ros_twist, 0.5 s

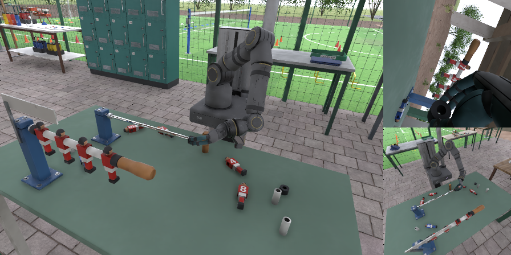R 462 77 128, 13 -91 -38, 97 3 26, 23, tips 13 20 104, 18 56 105, 3 55 105. Base. Camera 1080 378 560, -78 -40 -48, -47 88 3

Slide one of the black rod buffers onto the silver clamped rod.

twist: {linear: {x: -0.001, y: -0.024, z: 0.000}, angular: {x: -0.02, y: 0.00, z: 0.00}}
gripper: {position: 0.008}
thumb: {thumb_x: -0.003, thumb_y: 0.001, thumb_z: 0.000}
index: {index_x: 0.000, index_y: 0.000, index_z: 0.000}
middle: {middle_x: 0.000, middle_y: 0.000, middle_z: 0.000}
cmd_vel: {linear: {x: 0.000, y: 0.000}, angular: {z: 0.000}}
